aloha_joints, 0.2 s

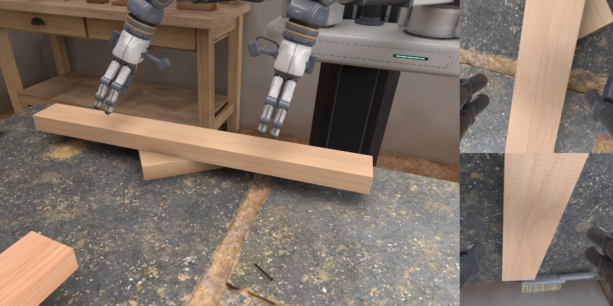R joints 24 91 142 -16 -71 -37, 614 -494 133, 21 -37 -90, 95 28 11, 100, tips 0 -60 145, 12 58 147, -12 58 147. L joints -27 93 157 5 -79 35, 604 -142 139, 17 -19 -97, -98 -15 -14, 97, tips 0 57 146, 12 -56 147, -12 -56 147. Torso joints 587. Camera 1221 -7 431, -81 -29 -51, -35 94 2
[-0.478, 1.622, 0.157, 0.093, -1.380, 0.604, 0.77, 0.000, 0.057, 0.146, 0.012, -0.056, 0.147, -0.012, -0.056, 0.147, 0.426, 1.585, 0.142, -0.272, -1.231, -0.641, 0.79, 0.000, -0.060, 0.145, 0.012, 0.058, 0.147, -0.012, 0.058, 0.147, 0.587]

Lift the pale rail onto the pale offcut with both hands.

[-0.485, 1.681, 0.153, 0.091, -1.441, 0.615, 0.77, 0.000, 0.057, 0.146, 0.012, -0.057, 0.147, -0.012, -0.057, 0.147, 0.432, 1.646, 0.137, -0.266, -1.289, -0.663, 0.80, 0.000, -0.060, 0.145, 0.012, 0.058, 0.147, -0.012, 0.058, 0.147, 0.587]
